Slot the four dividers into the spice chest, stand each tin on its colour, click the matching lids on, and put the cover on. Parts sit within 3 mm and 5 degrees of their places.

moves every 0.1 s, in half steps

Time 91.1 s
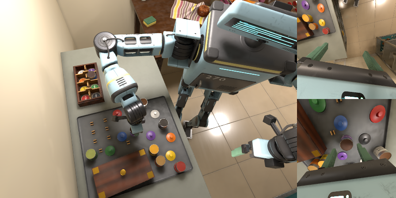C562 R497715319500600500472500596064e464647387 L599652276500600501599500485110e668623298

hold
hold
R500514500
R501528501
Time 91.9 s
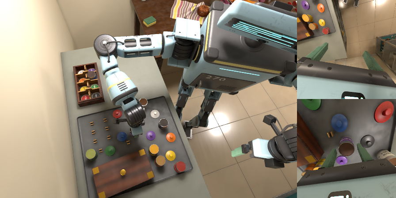C562 R498724319500600500472500596064e465649386 L599652276500600501599500485110e668623298

R500506500500500500460
R500504500500500500460
R500502500500500500460
R500502500500500500490
R500502500500500500490
R500502500500500500490
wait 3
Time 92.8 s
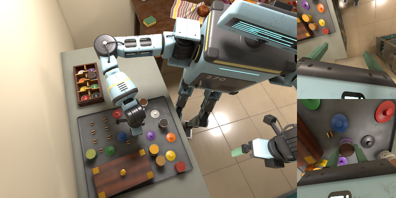C562 R498724319500600500472500596047e465649385 L599652276500600501599500485110e668623298

R500472500
R499440501
R492420512
R481418526
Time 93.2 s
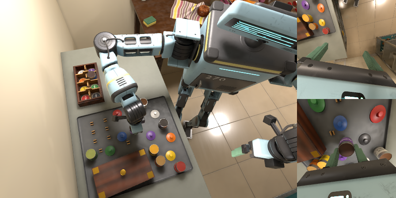C562 R497714320500600500472500596047e464647389 L599652276500600501599500485110e668623298

R465428546
R450446565
R440468578
R438482584e516532603
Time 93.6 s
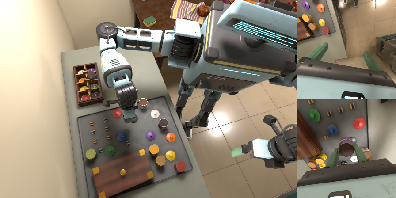C562 R487702333501600500472501596047e465649407 L599652276500600501599500485110e668623298

R438494584e522540600 Le499504499
R436498586
R439496583
R438502587
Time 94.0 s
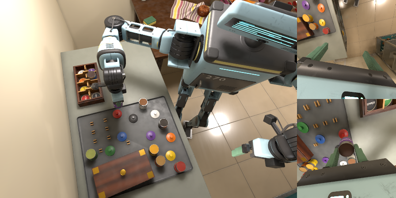C562 R474701352501600500472501596047e471657428 L599652276500600501599500485110e668624297

R438500584e539508578
R438500584e541490574
R436500583e540480565 Le503494503
R435498584e540490560
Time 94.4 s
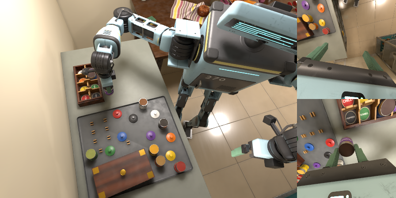C562 R460701370501600500472500596047e480656444 L599652276500600501599500485110e668624297

R435496584e537500548
R436500586e534498540
R438502584e531476537
R438500584
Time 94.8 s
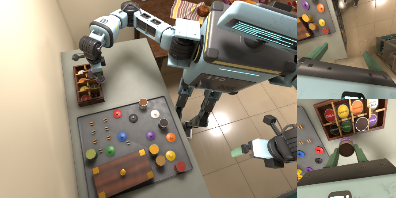C562 R446701389501600500472501596047e487654453 L599652276500600501599500485110e668623298

R438498584500500500500
R439502583
R442506577e510500510
R450510568e504504504
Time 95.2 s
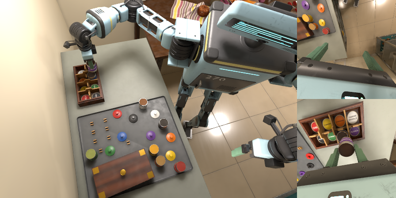C562 R433702407501600499472501596047e491652457 L599652276500600501599500485110e668623298

R463516551e503504503
R474518533e500504500
R486512517
hold
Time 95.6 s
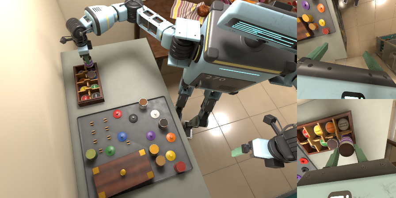C562 R427705415501600499472501596047e491653457 L599652276500600501599500485110e668623298

hold
hold
R501510499
R501522499
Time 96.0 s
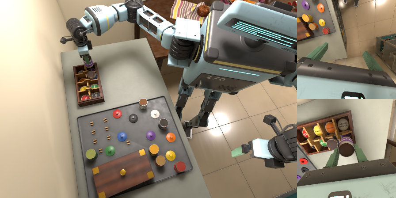C562 R427706415501600499472501596047e491653457 L599652276500600501599500485110e668623298

R501540499
R501556499e501520499
R500560500e500524497
R500556500e500520497
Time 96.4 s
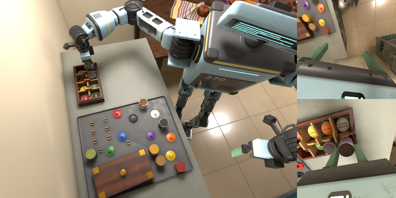C562 R428717415501600499472501596047e491657457 L599652276500600501599500485110e668623298

R500540500e501516499
R500526500e501512499
R500510500e500502500
hold
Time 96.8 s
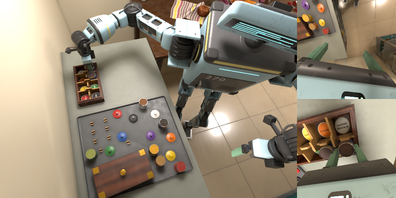C562 R428723415501600499472501596047e491659457 L599652276500600501599500485110e668623298

hold
hold
R500502500500500500510
R500502500500500500503
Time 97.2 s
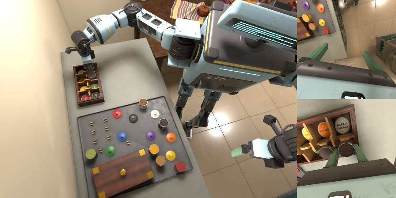C562 R428723415501600499472501596047e491659457 L599652276500600501599500485110e668623298

R500496500
R500474500
R501450493
R506448464500506500500e487484491
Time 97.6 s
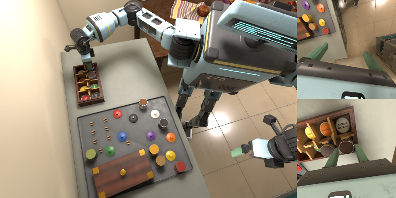C562 R428718414501600499472501596050e491657457 L599652276500600501599500485110e668623298

R512458432500512500514e477492478
R514474406500514500500e468498467
R515488396500516500500e460498457
R516496392500518500500e457500449
